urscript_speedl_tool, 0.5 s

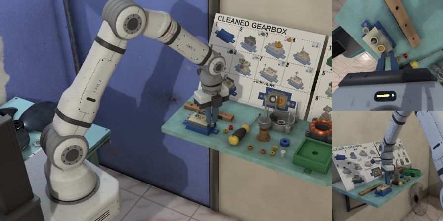R 98 1057 1429, 0 100 0, 90 0 43, 13. Camera 1108, -3 58 82, 100 5 0

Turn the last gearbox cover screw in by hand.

speedl(in_tool([0.001, 0.001, -0.001, 0.00, 0.00, -2.09]), a=5)
rq_move(225)
